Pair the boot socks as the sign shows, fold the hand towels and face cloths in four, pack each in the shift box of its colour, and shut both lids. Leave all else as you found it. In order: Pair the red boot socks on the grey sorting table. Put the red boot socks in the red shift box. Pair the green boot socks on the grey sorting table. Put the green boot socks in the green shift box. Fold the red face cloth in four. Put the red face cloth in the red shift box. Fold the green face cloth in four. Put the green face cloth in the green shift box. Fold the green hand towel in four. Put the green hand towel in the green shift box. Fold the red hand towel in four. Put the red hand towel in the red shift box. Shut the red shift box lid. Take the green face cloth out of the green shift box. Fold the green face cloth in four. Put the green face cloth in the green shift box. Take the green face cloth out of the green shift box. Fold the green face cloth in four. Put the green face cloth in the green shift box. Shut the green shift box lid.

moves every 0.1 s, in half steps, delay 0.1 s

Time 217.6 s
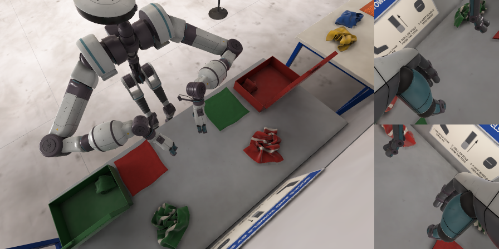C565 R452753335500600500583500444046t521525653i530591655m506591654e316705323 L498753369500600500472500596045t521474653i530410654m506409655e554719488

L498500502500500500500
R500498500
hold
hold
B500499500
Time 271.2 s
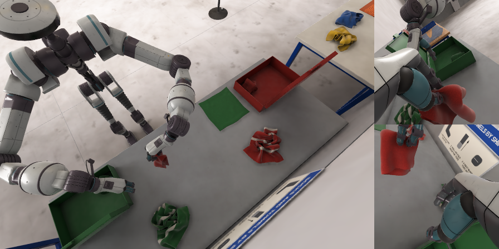C565 R399742280500600500599500485055t521520654i530596654m506596654e260696299 L439732319480597484578526558003t519459653i532437655m506435654e472707448

B501520500
B500523500
B500524500
B500526500
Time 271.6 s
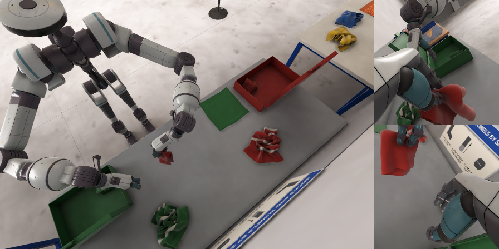C565 R406742285500600500599500485055t521520654i530596654m506596654e268696304 L446732324480597484578526558003t519459653i532437655m506435654e480707453

B501527500
B501529500
B501530500
B500532500
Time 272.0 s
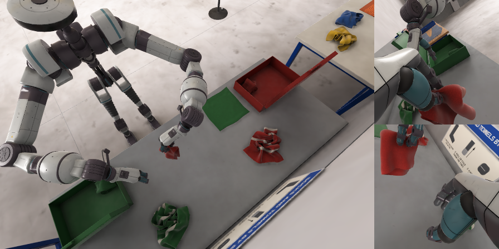C565 R418742293500600500599500485055t521520654i530596654m506596654e278696311 L458732332480597484578526558003t519459653i532437655m506435654e490707460

B500533501
B500534501
B501536500
B501537500
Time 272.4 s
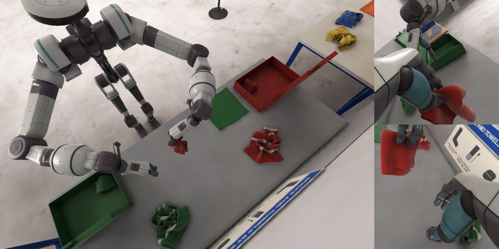C565 R429742301500600500599500485055t521520654i530596654m506596654e290696320 L468732340480597484577526558003t519459653i532437655m506435654e502707469

B501537500
B501538500
B501539500
B500540500
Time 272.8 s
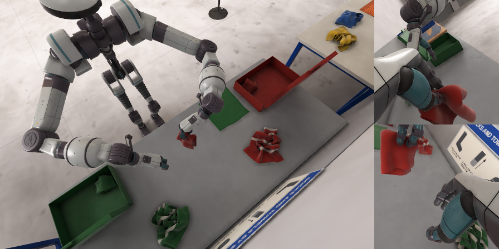C565 R442742310500600500599500485055t521520654i530596654m506596654e304696329 L482732349480597484577526558003t519459653i532437655m506435654e515707479

B500540500
B501541500
B501541500
B501541500
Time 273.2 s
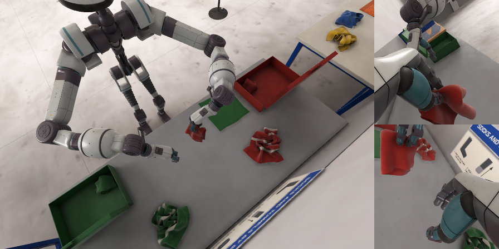C565 R458742322500600500599500485055t521520654i530596654m506596654e318696339 L498732361480597484577526558003t519459653i532437655m506435654e530707489

B500541500
B500541500
B501541500
B501541501
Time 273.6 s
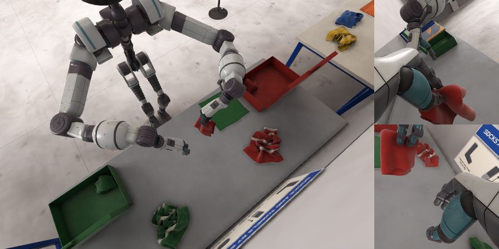C565 R471742331500600500599500485055t521520654i530596654m506596654e332696350 L510732370480597484577526558003t519459653i532437655m506435654e544707499

B501541501
B501540500
B501539500
B500539500
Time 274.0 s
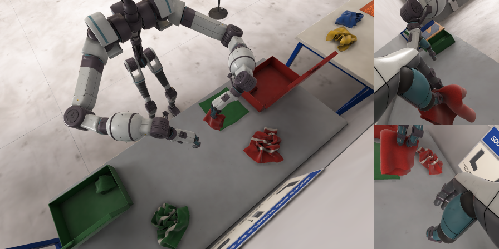C565 R485742341500600500599500486055t521520654i530596654m506596654e346696360 L525732380480597484577526558003t519459653i532437655m506435654e558707509

B500538500
B500537500
B501536500
B501535500
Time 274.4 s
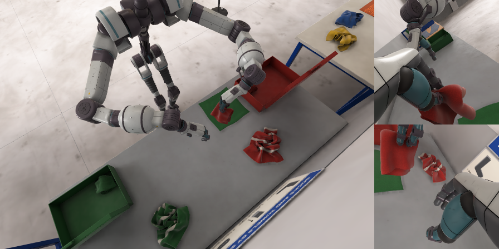C565 R498742351500600500599500486055t521520654i530596654m506596654e359696369 L538732390480597484577526558003t519459653i532437655m506435654e571707519

B501534500
B500533500
B500532500
B500530500
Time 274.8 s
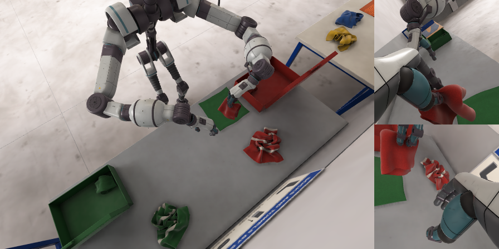C565 R510742359500600500599500486055t521520654i530596654m506596654e371696378 L549732398480597484577526558003t519459653i532437655m506435654e583707527

B501529500
B501527500
B501525500
B500524501
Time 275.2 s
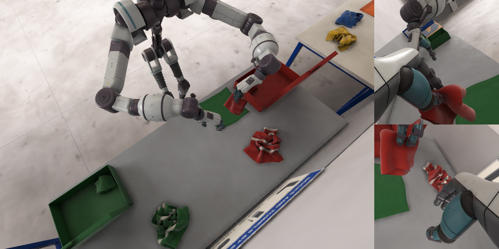C565 R520742366500600500599500486055t521520654i530596654m506596654e381696384 L560732405480597484577526558003t519459653i532437655m506435654e592707534

B500522500
B500520500
B500518500
B500517500
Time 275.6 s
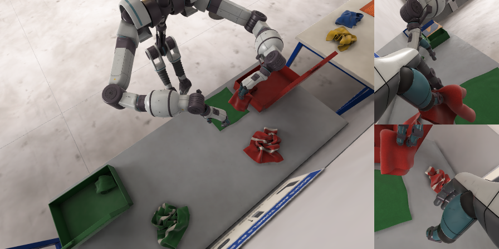C565 R527742371500600500599500486055t521520654i530596654m506596654e388696390 L566732410480597484577526558003t519459653i532437655m506435654e599707540

B501515500
B501512500
B500510500
B500508500
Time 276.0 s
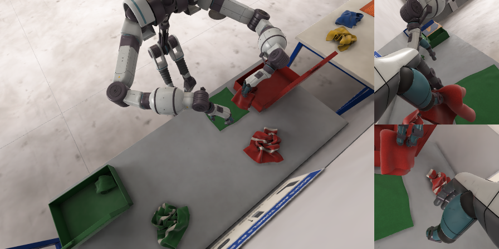C565 R531742374500600500599500486055t521520654i530596654m506596654e392696393 L571732413480597484577526558003t519459653i532437655m506435654e604707543

B500506500
B500504500
hold
hold
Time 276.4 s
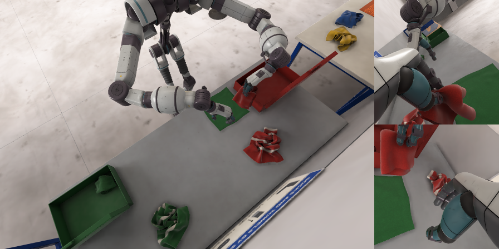C565 R533742375500600500599500486055t521520654i530596654m506596654e394696394 L572732414480597484577526558003t519459653i532437655m506435654e605707544

hold
hold
hold
L511498508
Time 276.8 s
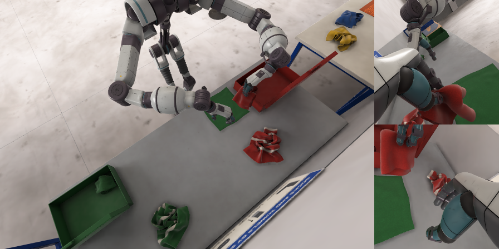C565 R532742375500600500599500486055t521520654i530596654m506596654e394696394 L572732414480597484577526558003t519459653i532437655m506435654e605707544

L524496515
L537496523
L544496530500498500500
L548496533
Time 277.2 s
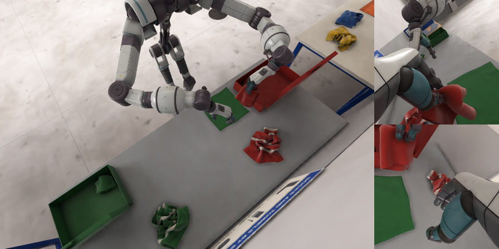C565 R532742375500600500599500486055t521520654i530596654m506596654e394696394 L579731419480597484577526558003t519459653i532437655m506435654e607706548

L548496531502498498500
L549498529e509486525
L549498529e509486525
L551500529e507490525
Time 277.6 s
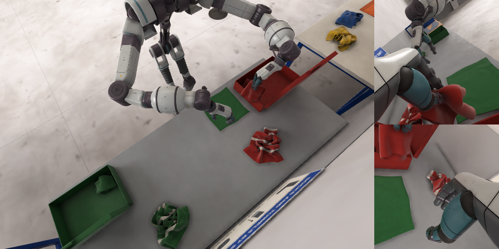C565 R532742375500600500599500486056t521520654i530596654m506596654e394696394 L590731425481597484576525559003t519459653i532437655m506435654e608704554

L551502529502498498500
L551500529
L549502529
L549506527
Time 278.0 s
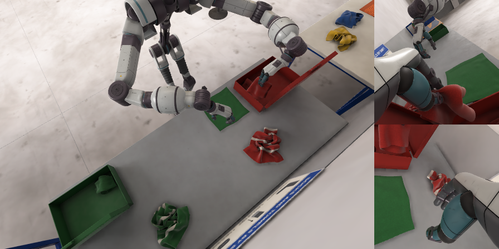C565 R532742375500600500599500486055t521520654i530596654m506596654e394696394 L600731432481597485576524560003t519459653i532437655m506435654e609703559

L549512527
L543514524
L538512519e503494510
L528508514
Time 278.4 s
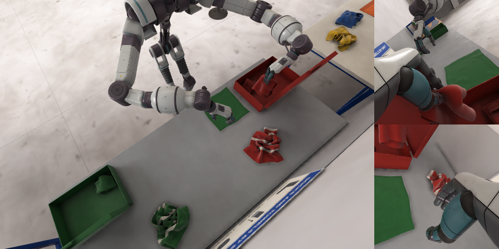C565 R532742375500600500599500486055t521520654i530596654m506596654e394696394 L610734437481597485576524560003t519459653i532437655m506435654e610703562

L519506509
L509506505
hold
L500498500
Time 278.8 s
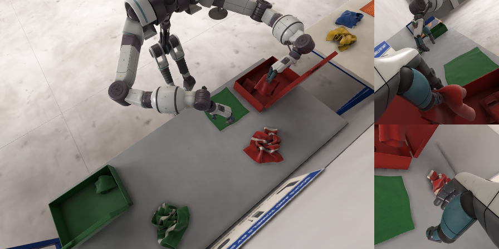C565 R532742375500600500599500486055t521520654i530596654m506596654e394696394 L613735438481597485576524560003t519459653i532437655m506435654e610703562

hold
hold
hold
hold
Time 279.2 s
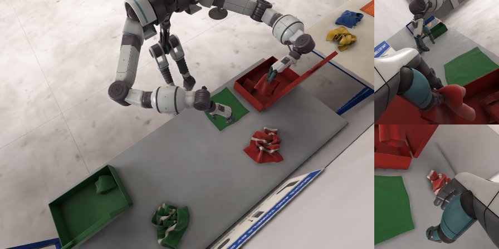C565 R532742375500600500599500486055t521520654i530596654m506596654e394696394 L613735438482597485576524560003t519459653i532437655m506435654e610703562

hold
hold
hold
hold
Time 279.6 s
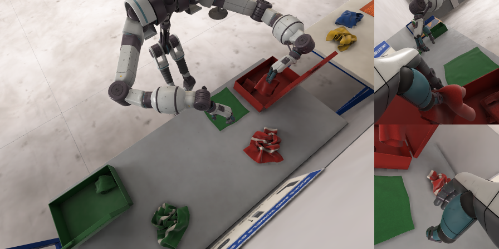C565 R532742375500600500599500486055t521520654i530596654m506596654e394696394 L613735438482597485576524560003t519459653i532437655m506435654e610703562

hold
hold
hold
hold
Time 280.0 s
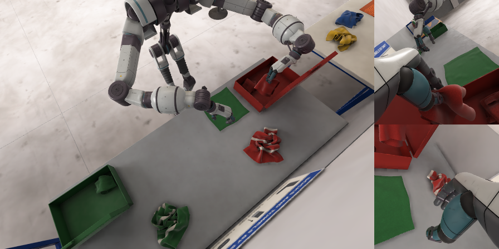C565 R532742375500600500599500486055t521520654i530596654m506596654e394696394 L613735438482597485576524560003t519459653i532437655m506435654e610703562

hold
L498508498498500502500
L495518493495502505500
L491528491495502507500
L491532491495502507500
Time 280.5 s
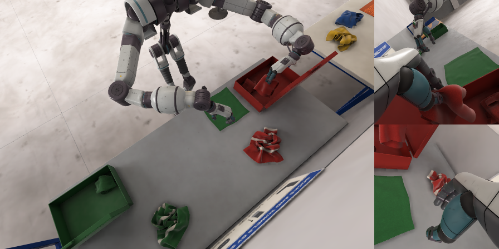C565 R532742375500600500599500486055t521520654i530596654m506596654e394696394 L612737437479596483576527559003t519459653i532437655m506435654e609706561

L491536491493502509500
L491538491493502509500
L491540493493502509500
L493536493493502507500e492520497
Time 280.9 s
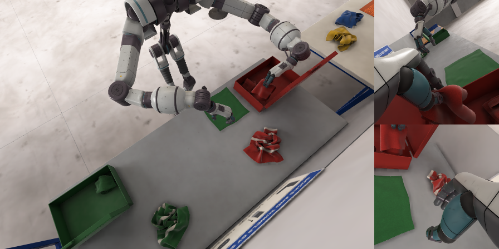C565 R532742375500600500599500486055t521520654i530596654m506596654e394696394 L609745435472594479575535557003t519459653i532437655m506434654e607712560

L495538495495502507500e492518497
L495536495495502507500e491520495
L495536495495502505500
L497530496495500505500
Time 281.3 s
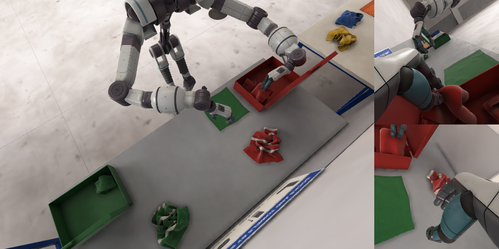C565 R532742375500600500599500486055t521520654i530596654m506596654e394696394 L608753434467591476573541554003t519459653i532436655m506434654e605716559

L496522497
L498516500498500502500
L498510500
L500504500
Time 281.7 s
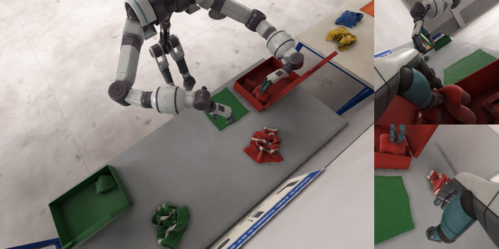C565 R532742375500600500599500486055t521520654i530596654m506596654e394696394 L607757433465590474572544553003t519459653i532436655m506434655e604719559

hold
hold
hold
L500506500500502502500
L500512500
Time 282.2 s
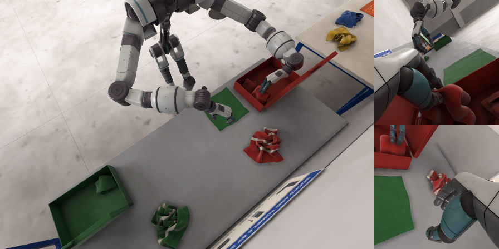C565 R532742375500600500599500486055t521520654i530596654m506596654e394696394 L607758433464590474572544553003t519459653i532436655m506434655e603719558

L500518502497500504500
L502520502497500504500
L507522505497500504500
L509518507
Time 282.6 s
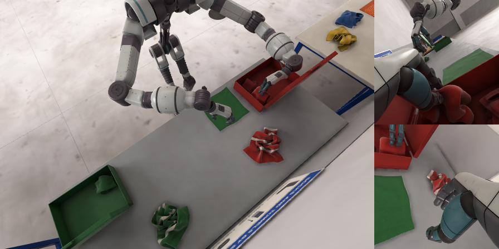C565 R532742375500600500599500486055t521520654i530596654m506596654e394696394 L608761433463589473571546552003t519459653i532436655m506434655e602721558

L513516510
L517512512
L517510512
L517510512
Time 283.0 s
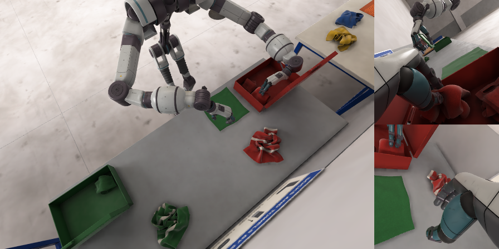C565 R532742375500600500599500486055t521520654i530596654m506596654e394696394 L611764436462588472571547552003t519459653i532436655m506434655e602722559

L519510513e504494501
L519508513
L519506513
L517508512
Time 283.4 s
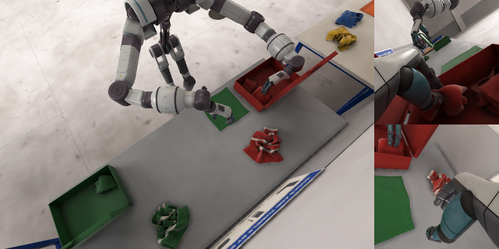C565 R532742375500600500599500486055t521520654i530596654m506596654e394696394 L614766438462588472571547552003t519459653i532436655m506434655e602721559

L517508512
L513504510
L511502508
L507502505
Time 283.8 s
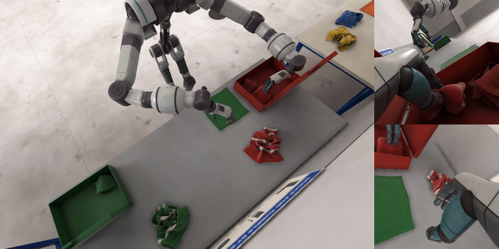C565 R532742375500600500599500486055t521520654i530596654m506596654e394696394 L618767441462588472571547552003t519459653i532436655m506434655e602721559

L504502503
hold
hold
L502502502
L505508505502500498500
